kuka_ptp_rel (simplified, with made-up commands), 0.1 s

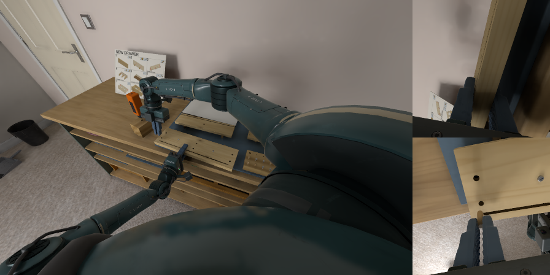R joints 80 23 -89 50 -84 83 85, 594 -182 98, -9 16 -98, -86 -51 -1, 6. L joints 52 -5 -107 56 -91 -32 66, 472 -244 44, 49 -87 0, 0 0 -100, 18. Torso joints 469. Base. Head -40 46. Camera 91 -51 548, 53 -45 -72, -64 -77 0

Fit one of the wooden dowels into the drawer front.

R: PTP_REL {A1 -0.01, A2 -0.03, A3 0.00, A4 -0.09, A5 0.02, A6 0.00, A7 -0.06}
R: GRIP(0.5)
L: PTP_REL {A1 0.01, A2 -0.03, A3 -0.02, A4 -0.06, A5 -0.03, A6 0.00, A7 0.07}
L: GRIP(0.0)
